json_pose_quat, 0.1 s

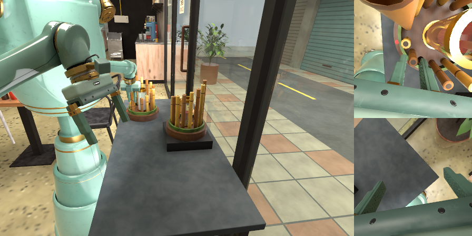R 417 -216 332, 40 0 -91, 0 -100 0, 110. L 44 410 128, -6 16 -98, 94 35 0, 24. Base. Camera 721 -545 567, -33 84 -44, 93 38 3
{"right": {"position": [0.417, -0.216, 0.332], "rotation": [0.001, -0.978, 0.000, -0.207], "gripper": 0.110}, "left": {"position": [0.044, 0.410, 0.128], "rotation": [0.073, -0.570, -0.817, -0.048], "gripper": 0.024}, "base": [0.000, 0.000, 0.000]}

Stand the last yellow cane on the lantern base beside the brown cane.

{"right": {"position": [0.416, -0.216, 0.333]}, "left": {"position": [0.049, 0.412, 0.148]}}
